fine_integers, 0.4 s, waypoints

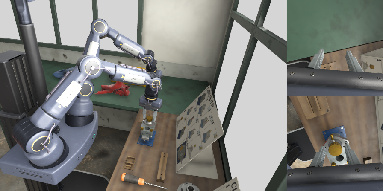R 455 178 114, 0 0 -100, 98 -20 0, 47. L 445 453 158, 25 16 -95, 94 -26 20, 54. Base. Camera 564 -691 757, -14 85 -50, 98 20 5
45548,17845,11387,24366,19828,-41,4713,44544,45304,15770,24322,18942,4692,5368,0,0,0

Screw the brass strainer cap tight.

44967,17824,14862,24359,19834,-35,4713,44548,45289,15778,24321,18942,4694,5368,3,-5,-2
